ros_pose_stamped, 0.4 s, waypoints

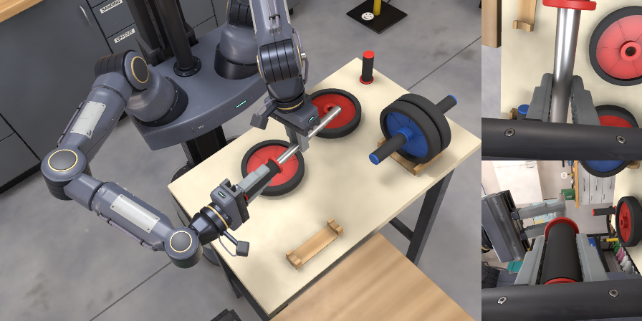R 550 -84 228, -18 98 0, 0 0 -100, 30. L 528 26 231, 13 4 -99, -98 -17 -14, 18. Camera 1050 -310 1037, -56 21 -80, 53 83 -15
right_pose: {position: {x: 0.5499, y: -0.0838, z: 0.2278}, orientation: {x: -0.703, y: -0.064, z: 0.066, w: 0.705}}
right_gripper: {position: 0.0302}
left_pose: {position: {x: 0.5284, y: 0.0257, z: 0.2313}, orientation: {x: -0.765, y: 0.640, z: -0.039, w: 0.057}}
left_gripper: {position: 0.0180}

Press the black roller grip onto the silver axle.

right_pose: {position: {x: 0.5500, y: -0.0828, z: 0.2274}, orientation: {x: -0.704, y: -0.062, z: 0.065, w: 0.705}}
right_gripper: {position: 0.0002}
left_pose: {position: {x: 0.5372, y: -0.0202, z: 0.2333}, orientation: {x: -0.763, y: 0.642, z: -0.041, w: 0.055}}
left_gripper: {position: 0.0003}
